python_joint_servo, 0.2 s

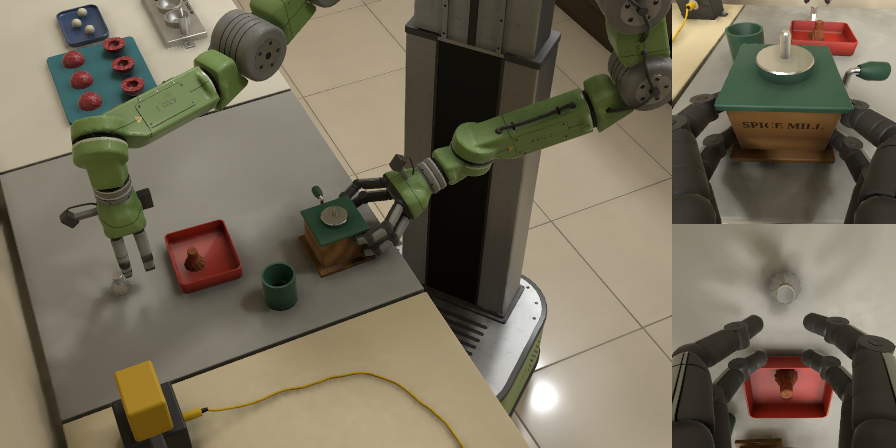R joints 13 21 34 39 140 118 -104, 594 -313 887, -1 0 -100, -62 -78 0, 33, tips 18 -25 147, 18 25 147, -18 24 147, -18 -24 146. L joints -54 -39 8 103 95 20 -9, 342 -36 862, 76 -55 -34, -59 -81 -1, 77, tips 18 46 146, 18 -47 146, -18 -47 146, -18 46 146. Torso joints 784. Base. Camera 1300 529 2002, -60 -37 -71, -50 87 -4
right.servo_j([0.220, 0.370, 0.602, 0.689, 2.451, 2.052, -1.810])
right.gripper.move(0.033)
right.move_thumb(0.018, -0.025, 0.147)
right.move_index(0.018, 0.025, 0.147)
right.move_middle(-0.018, 0.024, 0.147)
right.move_ring(-0.018, -0.024, 0.146)
left.servo_j([-0.939, -0.688, 0.147, 1.799, 1.656, 0.345, -0.162])
left.gripper.move(0.077)
left.move_thumb(0.018, 0.046, 0.146)
left.move_index(0.018, -0.047, 0.146)
left.move_middle(-0.018, -0.047, 0.146)
left.move_ring(-0.018, 0.046, 0.146)
torso.move(0.784)
base.move(0.000, 0.000, 0.000)

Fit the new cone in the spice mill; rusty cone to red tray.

right.servo_j([0.228, 0.420, 0.559, 0.663, 2.473, 2.010, -1.795])
right.move_thumb(0.018, -0.026, 0.147)
right.move_ring(-0.018, -0.025, 0.146)
left.servo_j([-0.939, -0.690, 0.148, 1.800, 1.661, 0.342, -0.163])
left.gripper.move(0.062)
left.move_thumb(0.018, 0.008, 0.138)
left.move_index(0.019, 0.010, 0.126)
left.move_middle(-0.017, 0.009, 0.125)
left.move_ring(-0.017, -0.010, 0.127)
